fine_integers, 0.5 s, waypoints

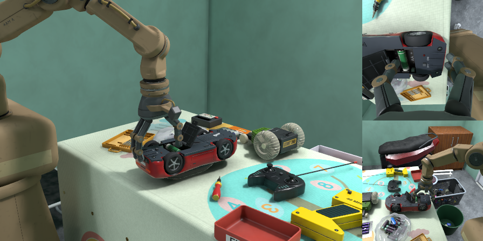R 319 -298 73, 5 0 -100, -99 14 -5, 87, tips 0 -52 122, 10 50 123, -10 50 123. Camera -206 -948 409, 64 70 -31, 74 -67 0
31883,-29842,7334,-20379,23391,-591,8738,0,-5175,12213,967,5000,12317,-967,5006,12310

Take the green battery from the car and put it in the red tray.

31986,-29867,6907,-20568,23595,-70,8823,0,-5220,12206,967,5063,12310,-967,5069,12302
